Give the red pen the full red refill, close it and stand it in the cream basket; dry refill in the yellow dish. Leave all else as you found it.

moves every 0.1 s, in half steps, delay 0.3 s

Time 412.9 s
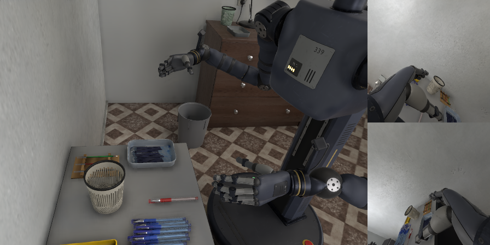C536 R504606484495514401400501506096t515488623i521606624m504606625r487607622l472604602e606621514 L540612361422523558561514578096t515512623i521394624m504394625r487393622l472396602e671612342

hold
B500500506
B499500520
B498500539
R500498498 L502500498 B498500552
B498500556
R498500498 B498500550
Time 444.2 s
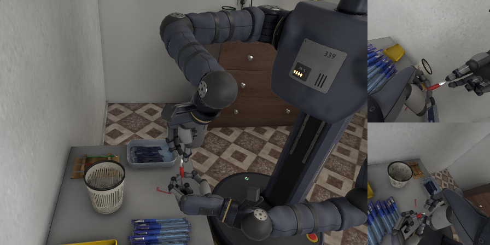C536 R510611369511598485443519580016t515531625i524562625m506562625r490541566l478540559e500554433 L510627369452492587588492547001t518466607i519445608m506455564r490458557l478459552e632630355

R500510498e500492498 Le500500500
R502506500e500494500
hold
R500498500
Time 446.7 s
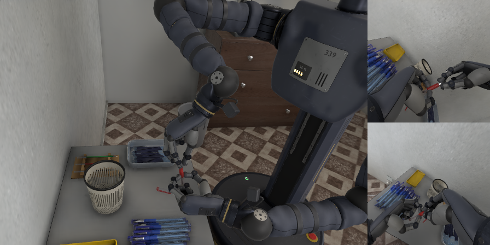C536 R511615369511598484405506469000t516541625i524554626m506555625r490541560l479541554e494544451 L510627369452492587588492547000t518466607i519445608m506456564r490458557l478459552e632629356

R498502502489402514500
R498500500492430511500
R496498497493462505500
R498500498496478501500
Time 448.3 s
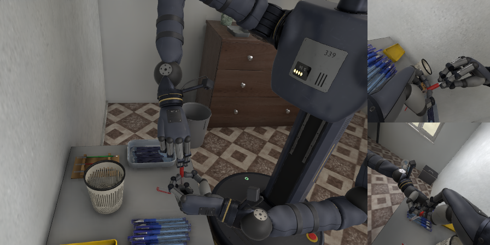C536 R510615369511598484519482403000t516542625i525554626m506555625r490541559l479541554e499519458 L510627369452492588588492547000t518466607i519445608m506456564r490458558l479459552e632630356

R497502504488394518500e485582469
R498502502488394518500e500564445
R500500498489392516500
R503500496489394516500
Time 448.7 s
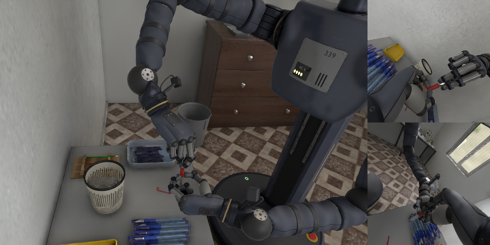C536 R510615369511598484582482446000t516542625i525554626m506555626r490541559l479541554e496530454 L510627369452492587588492547000t518466607i519445608m506456564r490458558l479459552e632630356

R503500496491412515500
R502498498494436511500
R502498500497464506500
hold
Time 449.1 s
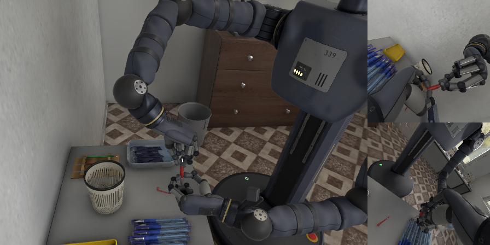C536 R510615369511598484598493521000t516542625i525554626m506555626r490541559l479541554e498540440 L510627369452492587588492547000t518466607i519445608m506456564r490458558l479459552e632630356

R502500498500498500500
hold
hold
hold
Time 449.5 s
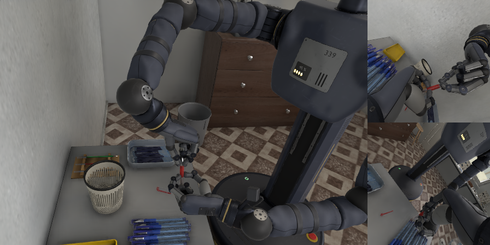C536 R510615369511598484591497542000t516542625i525554626m506555626r490541559l479541554e501541433 L510627369452492587588492547000t518466607i519445608m506456564r490458558l479459552e632630356

Rt500505498
Rt500500499i499501499m500501499r500500502l500500501
Rt499493500i501509501m500505500r500499504l500499504
Rt499490500i500509500m500507500r500500504
Rt500490500i499508499m500507500r499501503l500500503
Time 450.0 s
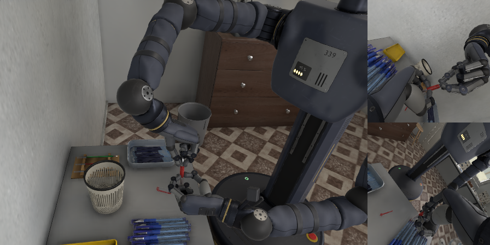C536 R510615369511598484590497542000t516541625i524553626m506555625r490541559l479541554e501541433 L510627369452492587588492547000t518466607i519445608m506456564r490458558l479459552e632630356

Rt500495500i499503499m500504500r500500502l500500502
Rr500500502
hold
R500500502500510498500r500499501
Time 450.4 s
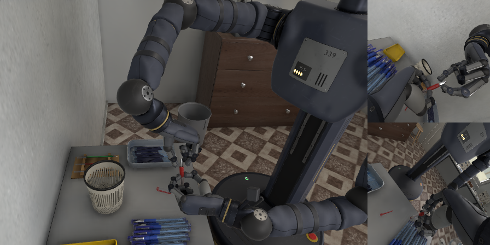C536 R510615369511598484590497542016t515532624i524562625m506562625r490541564l478540558e501541433 L510627369452492587588492547000t518466607i519445608m506456564r490458558l479459552e632630356

R500500502503532494500l501499501
R500500502508558491500
R500500502509584485500
R500500502509600483500
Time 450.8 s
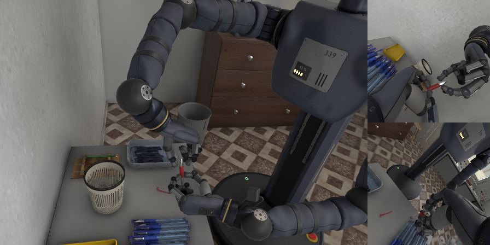C536 R510615369511598484593496537017t515531624i524563625m506563625r490540566l478540559e501541433 L510627369452492587588492547000t518466607i519445608m506456564r490458558l479459552e632630356

R500500502512606482500
R502498502512608482500
R502498500511608484500
R502498500511608484500
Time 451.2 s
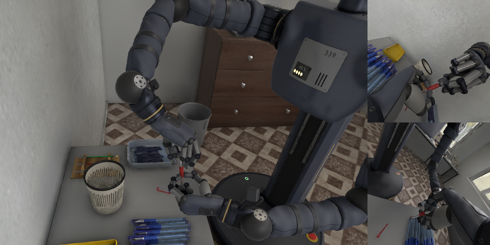C536 R510616369511598484595485473017t515531624i524563625m506563625r490540566l479539560e496540447 L510627369452492588588492547000t518466607i519445608m506456564r490458558l479459552e632630356

R504498501510608481500
R504498501509602483500
R502498500508588487500
R500498500508574489500e529440463
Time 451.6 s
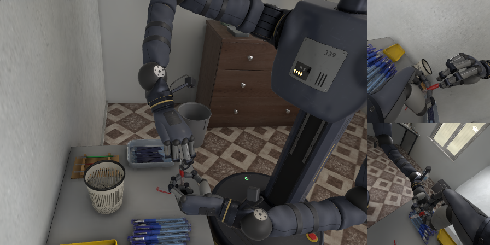C536 R510615369511598485543481412017t515531624i524563625m506563625r490540566l479539560e494532462 L510627369452492588588492547000t518466607i519445608m506456564r490458558l479459552e632630356

R500500500508574487500e525458462
R498502500511588486500e520472457
R500500500513600486500e507500461
R502502498513606484500e492536466
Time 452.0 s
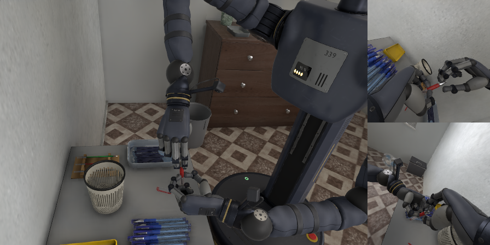C536 R510615369512598483479486403017t515531624i524563625m506563625r490540566l479539560e500517458 L510627369452492587588492547000t518466607i519445608m506456564r490458558l479459552e632630356

R504502501514606482500e479568472
R502500500514606482500e488566455
R500500498514606482500
R503500494514606482500
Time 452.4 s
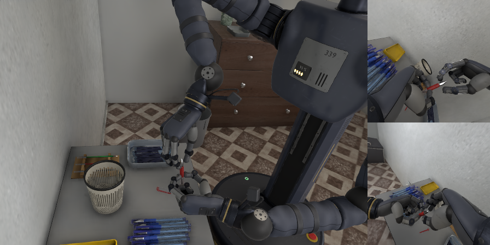C536 R510615369511598483417500444017t515531624i524563625m506563625r490540566l479539560e501518451 L510627369452492587588492547000t518466607i519445608m506456564r490458558l479459552e632630356

R503498493514606482500
R501500494512608482500e513548443
R499500496511600484500
R498502498510578488500
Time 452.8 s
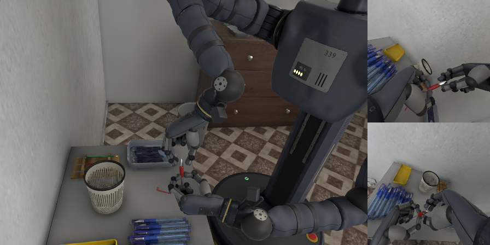C536 R511615369511598484403515522017t515531624i524563625m506563625r490540566l479539560e501528439 L510627369452492587588492547000t518466607i519445608m506456564r490458558l479459552e632630356

R501500496505550493500
R500500498503524496500
hold
hold
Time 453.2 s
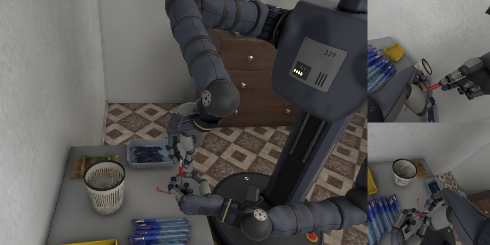C536 R510615369511598484440519577017t515531624i524563625m506563625r490540566l479539560e503536430 L510627369452492587588492547000t518466607i519445608m506456564r490458558l479459552e632629356

Rt500502500i500498500m500499500
Rt500505500i500495500m500495500
R500498500t500505500i500495500
Rt500505500i500495500m500495500
Rt500505500i500495500m500495500
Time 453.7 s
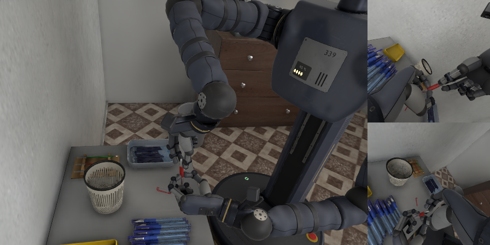C536 R510615369511598484445519581017t515531624i524563625m506563625r490540566l479539560e504538428 L510627369452492587588492547000t518466607i519445608m506456564r490458558l479459552e632629356

Rt500505500i500495500m500495500
Rt500505500i500494500m500495500
Rt500502499i499498499m500499499
Rt501506498i499497499m500499499r500501499l500500499
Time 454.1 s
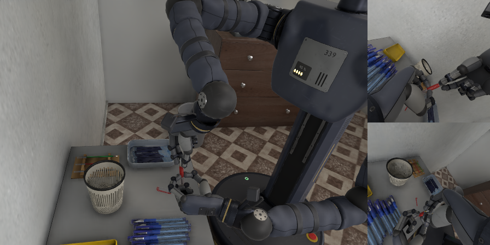C536 R510615369511598484445519581005t515537625i524557626m506557625r490540566l479539560e504538428 L510627369452492587588492547000t518466607i519445608m506456564r490458558l479459552e632629356

Rt501507497i499497498r500500497l500500497
Rt501508498i499496499m500498500
R500500500497482504500t501506498i499495498m500497499r500500497l501500497
R500500500495458507500r500500497l501501497
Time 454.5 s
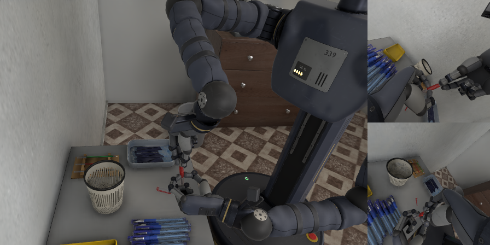C536 R510615369511598484445519581001t515538625i524555626m506554625r490540566l479539560e504538429 L510627369452492587588492547000t518466607i519445608m506456564r490458558l479459552e632629356

R502500502492430511500e491476527
R502500502489408514500
R502500502488396518500r500501498l500501499
R500500502488394518500e478476565
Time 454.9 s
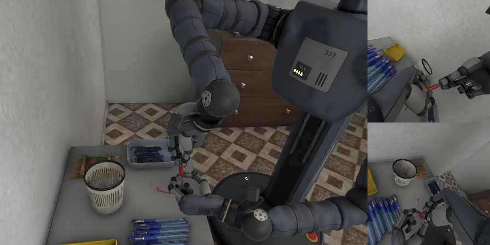C536 R510615369511598484433519571000t514540624i524554626m507554625r490540562l479539556e503536430 L510627369452492587588492547000t518466607i519445608m506456564r490458558l479459552e632629356

R500500502487394516500
R502500502487394516500e479490581
R502500502486394518500
R500500502486392518500
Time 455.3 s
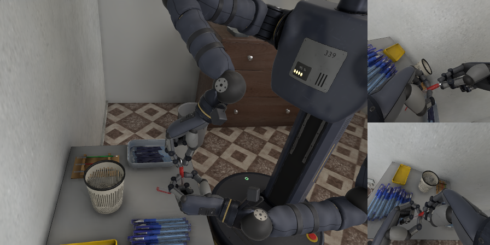C536 R510615369511598484401511505000t514539624i524554625m507553625r491541560l479540554e499531441 L510627369452492588588492547000t518466607i519445608m506456564r490458558l479459552e632630356

R498500502489394516500e487514583
R498500502489398516500
R496500499490416512500e510462512
R496500499491444506500
